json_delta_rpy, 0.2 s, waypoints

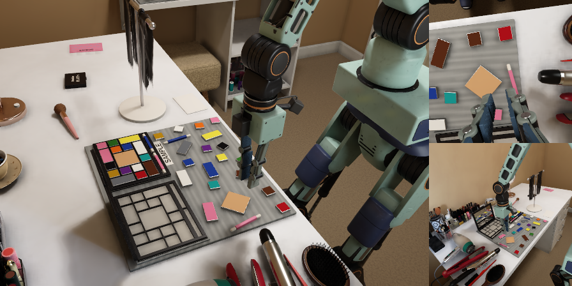R 449 73 133, 0 0 -100, -15 99 0, 19. Base. Camera 832 635 732, -37 -70 -61, -90 43 5

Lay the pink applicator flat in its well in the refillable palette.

{"arm": {"position": {"x": 16.1, "y": 23.7, "z": -42.5}, "rotation": {"roll": 0.2, "pitch": -0.9, "yaw": -0.8}}, "base": {"forward": -0.5, "left": 0.0, "turn_left": 0.0}}
